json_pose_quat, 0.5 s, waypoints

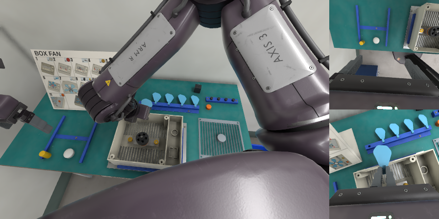R 438 -28 156, 38 -28 -88, -59 -80 0, 9. L 400 288 298, 0 -1 -100, -42 -91 0, 110. Base. Camera 121 -19 651, 50 -17 -85, -32 -95 0
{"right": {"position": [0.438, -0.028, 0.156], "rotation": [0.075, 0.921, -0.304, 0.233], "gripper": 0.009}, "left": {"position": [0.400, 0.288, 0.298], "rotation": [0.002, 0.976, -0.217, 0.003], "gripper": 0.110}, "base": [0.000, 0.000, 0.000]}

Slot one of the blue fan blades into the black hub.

{"right": {"position": [0.374, -0.011, 0.119], "rotation": [0.093, 0.902, -0.345, 0.241], "gripper": 0.000}, "left": {"position": [0.400, 0.287, 0.298]}, "base": [0.000, 0.000, -0.001]}
